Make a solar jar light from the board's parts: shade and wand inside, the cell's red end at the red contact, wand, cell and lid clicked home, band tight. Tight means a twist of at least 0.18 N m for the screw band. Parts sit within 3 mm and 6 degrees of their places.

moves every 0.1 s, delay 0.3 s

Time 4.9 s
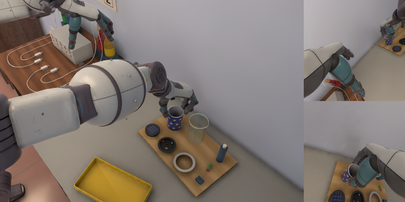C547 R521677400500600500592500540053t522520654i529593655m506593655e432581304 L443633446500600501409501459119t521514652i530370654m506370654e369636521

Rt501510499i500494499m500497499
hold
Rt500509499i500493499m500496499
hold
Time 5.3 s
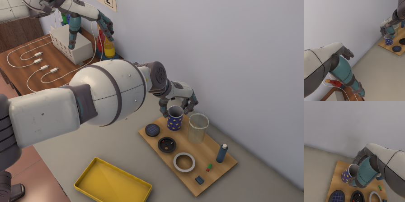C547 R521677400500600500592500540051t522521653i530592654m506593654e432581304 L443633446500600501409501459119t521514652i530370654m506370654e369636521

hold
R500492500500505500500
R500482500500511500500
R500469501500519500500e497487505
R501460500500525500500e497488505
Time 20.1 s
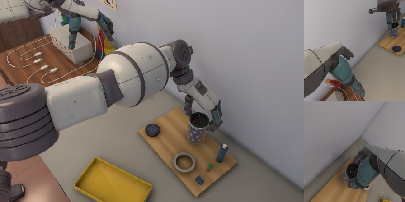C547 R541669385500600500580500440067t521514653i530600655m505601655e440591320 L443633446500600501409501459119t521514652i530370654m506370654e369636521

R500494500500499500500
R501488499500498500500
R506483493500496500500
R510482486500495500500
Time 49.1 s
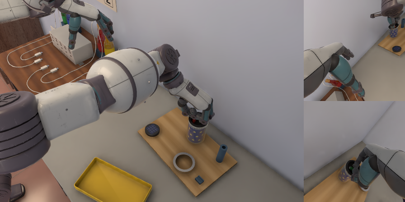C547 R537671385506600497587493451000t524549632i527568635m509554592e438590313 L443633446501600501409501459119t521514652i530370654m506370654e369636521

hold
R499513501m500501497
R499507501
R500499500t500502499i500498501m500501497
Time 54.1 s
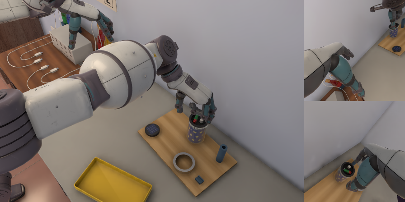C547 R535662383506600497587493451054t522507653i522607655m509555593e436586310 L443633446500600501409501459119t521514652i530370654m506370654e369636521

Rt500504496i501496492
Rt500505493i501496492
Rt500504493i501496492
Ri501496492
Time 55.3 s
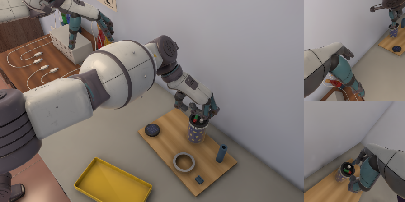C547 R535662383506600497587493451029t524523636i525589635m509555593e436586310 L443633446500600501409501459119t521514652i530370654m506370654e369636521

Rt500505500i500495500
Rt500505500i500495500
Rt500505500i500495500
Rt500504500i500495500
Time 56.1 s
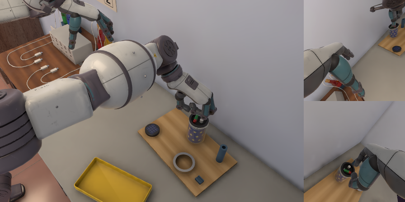C547 R535662383506600497587493451013t524533633i526577635m509555593e436586310 L443633446500600501409501459119t521514652i530370654m506370654e369636521

Rt500504500i500495500
Rt500505500i500495500
Rt500505500i500496500
Rt500505500
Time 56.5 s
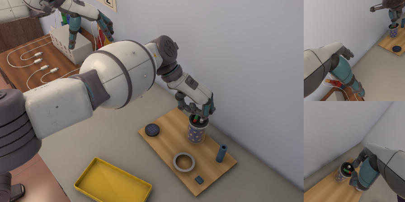C547 R535662383506600497587493451005t524537634i527570636m509555593e436586310 L443633446500600501409501459119t521514652i530370654m506370654e369636521

R500501501t500505500
R502506504t500505500
R503512507t500505500e505509507
R503515507t500505500
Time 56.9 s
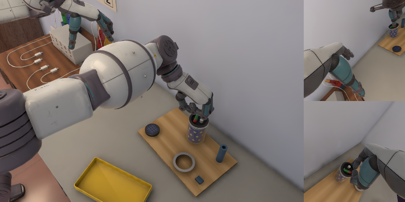C547 R535662383506600497587493451000t524543634i528565636m509555593e436586310 L443633446500600501409501459119t521514652i530370654m506370654e369636521

R502515505t500501499i500498499
R500512502t501503498i501496498m500500498
R499508501t501505497i501494497m500499496
R500507500t501506497
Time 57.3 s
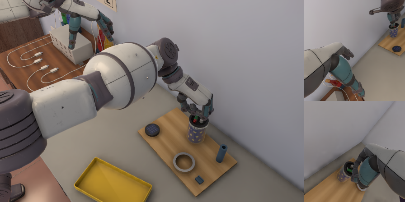C547 R536666385506600496587493451000t524548634i528566636m509555593e437589313 L443633446500600501409501459119t521514652i530370654m506370654e369636521

R500508500m500500496
R500509500m500500496
R500508500500501500500m500500496
R500508500500506500500m500500496
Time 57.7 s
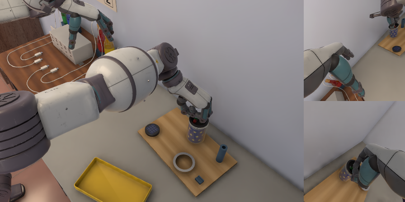C547 R536670386506600497587493451000t524549633i528564635m509554590e438590313 L443633446501600501409501459119t521514652i530370654m506370654e369636521

R500508501499510500500m500500496
R500507501499513501500m500500496
R500507501499513501500m500500496
R501507501499512501500m500501497e506510515
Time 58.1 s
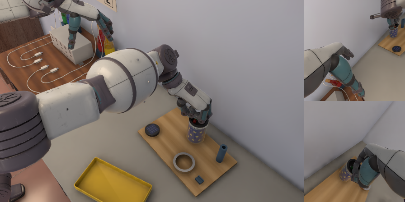C547 R536671386507600497585493448000t524549633i528564634m509554585e438591315 L443633445501600501409501459119t521514652i530370654m506370654e369636521

R501507501499511501500m500501498e506517510
R501507500500507501500e505513507
R501506500m500501499e502507502
R501500499499497501500
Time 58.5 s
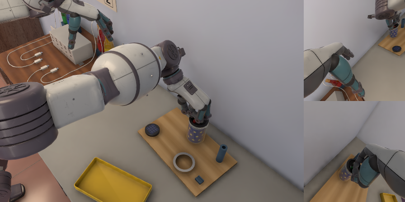C547 R536672386506600495575492434000t524549633i528563634m509555580e440592321 L443633446501600501409501459119t521514652i530370654m506370654e369636521

R501493498499492501500
R498484494500487500500
R494478490500484500500
R492480487500485500500
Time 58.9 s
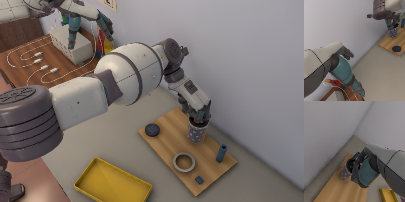C547 R536671386506600495572493431000t524549633i528564635m509556579e441595321 L443633446501600501409501459119t521514652i530370654m506370654e369636521

R493487488501489500500
R497495493501494501500
R500499498
R501500500500500500500
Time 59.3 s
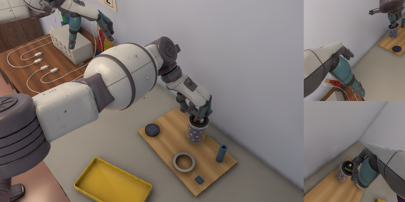C547 R534664383506600495584492447000t524549633i528564635m509556579e437590310 L443633445501600500409501459119t521514652i530370654m506370654e369636521

R500500500
hold
hold
hold
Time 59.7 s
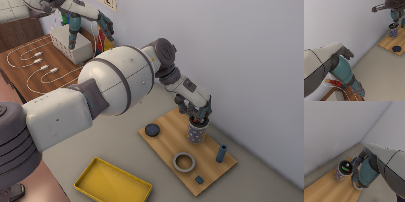C547 R533663381506600496587493451000t524549633i528564635m509556579e436590306 L443633446500600500409501459119t521514652i530370654m506370654e369636521

Rt501504499i500498501m500499501
Rt501494509i498512513m499496513
Rt499472520i498534521m498508548
Rt496450519i501553517m499548570
Rt499447510i506549506m500568560
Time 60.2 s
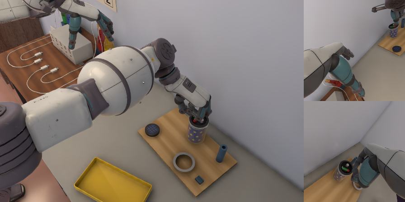C547 R533663381506600496587493451000t524549633i528564636m509556579e436590306 L443633446500600501409501459119t521514652i530370654m506370654e369636521

Rt500467500i507532497m502565528
Rt500484497i506514497m502535505
Rt499493498m501516499
Rt499495499
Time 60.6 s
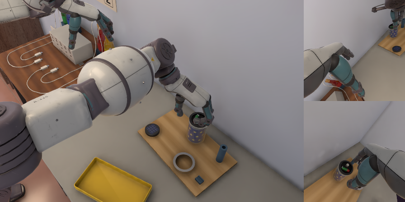C547 R533663381506600496587493451079t522504655i528615657m507592650e436590306 L443633446500600501409501459119t521514652i530370654m506370654e369636521

hold
hold
hold
R492501503t500502500i500498500m500498500
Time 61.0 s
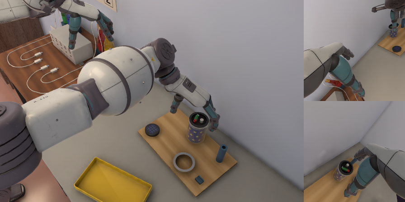C547 R533663381506600496587493451119t522487652i534630654m509629654e436590306 L443633446500600501409501459119t521514652i530370654m506370654e369636521

R483502505t500502501i500497501
R475502508t500508502i500494501m500494500
R470503509t500506501i500496500m500497500
R467504510500500501500t500508501i500495500m500495500
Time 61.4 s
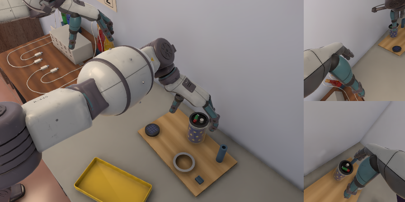C547 R532663381506600497587493451119t522486652i534629654m509630654e436590306 L443633446500600501409501459119t521514652i530370654m506370654e369636521

R466504510500499502500t500506500i500496500m500494500e497500492
R467503510501499503500i500495500m500490500
R468505510501499503500t499505500i500494500m500494500
R470510510501499503500t499507500i500493500m500494500
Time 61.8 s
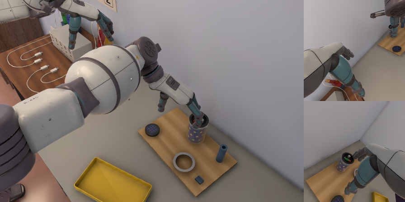C547 R520664385507600497587492451109t522494653i534622655m509625654e434588303 L443633446500600500409501459119t521514652i530370654m506370654e369636521

R474518508501499503500t500505500i500491500m500494500
R481526505501498503500t500507500i500490500m500491500
R489531503501498503500t500508500i500490500m500490500
R495528502501499502500t500510500i500496500m500495500e504515500
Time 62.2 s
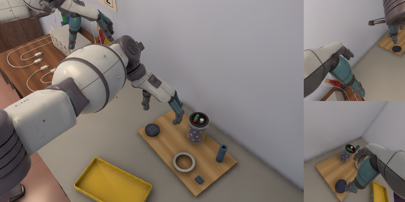C547 R506667389504600498588495453094t521501653i534615655m509616654e433588300 L443633446500600500409501459119t521514652i530370654m506370654e369636521

R498522501501499502500t500503500i500496500m500495500e503513499
R499512500t500503500i500497500m500496500
Rt500503500
Rt500503500i500499500m500499500
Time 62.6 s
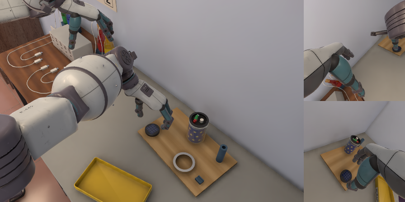C547 R500679391501600499589499455074t521510653i533604655m509605654e434593300 L443633446501600501409501459119t521514652i530370654m506370654e369636521

Rt500499500m500499500
R501501500t500499500
R501507500t500503500i500498500m500498500
R501514501501501500500t500501500i501500500m501500500
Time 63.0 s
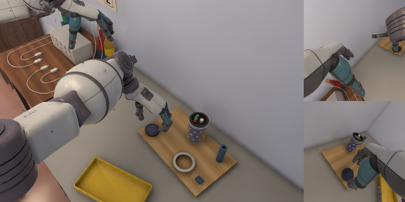C547 R500682391500600500589500455067t521514653i533601655m509602654e435594300 L443633446501600501409501459119t521514652i530370654m506370654e369636521

R501521501t500502500i500499500m500499500
R500524501i500501500m500501500
R500521501
R500513501
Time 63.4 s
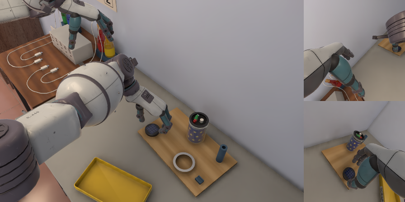C547 R500685391500600500589501454066t521515654i534600655m509601654e435595301 L443633446501600501409501459119t521514652i530370654m506370654e369636521

R500506500
hold
hold
Rt500501500i500498500m500498500
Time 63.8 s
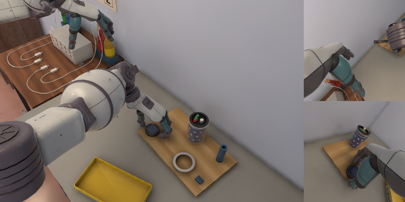C547 R501693391500600500589501455066t521515653i534601655m509601654e437599303 L443633446500600501409501459119t521514652i530370654m506370654e369636521

Rt500505500i500495500m500495500
hold
Ri500495500m500495500
Rt500504500i500495500m500495500
Rt500504500i500494500m500495500
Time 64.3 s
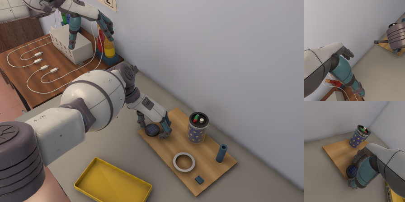C547 R501693391500600501589500455061t521517654i534598655m509598654e437599303 L443633446500600501409501459119t521514652i530370654m506370654e369636521

Rt500504500i500494500m500495500
Rt500500499i500499500m501500500
Rt500504499i500498499m500499499
Rt500507499
